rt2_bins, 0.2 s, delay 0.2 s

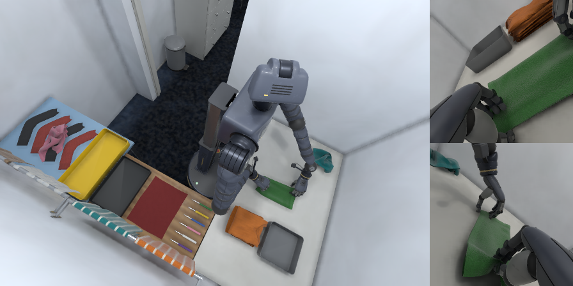R 345 -54 825, 34 3 -94, 94 6 34, 1, tips 13 37 124, 22 53 126, 4 53 128, -13 47 122, -28 49 110. L 537 34 799, 3 -13 -99, -24 96 -13, 38, tips 16 -18 125, 21 -71 125, 4 -72 125, -13 -70 122, -28 -72 109. Base. Camera 48 -497 2085, -10 38 -92, 85 51 12

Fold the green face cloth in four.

0 128 128 128 128 128 128 255 128 128 128 128 128 128 128 128 128 128 128 128 128 128 128 129 127 127 125 128 128 197 128 126 128 128 131 128 128 131 128 128 131 128 128 131 128 128 128 128
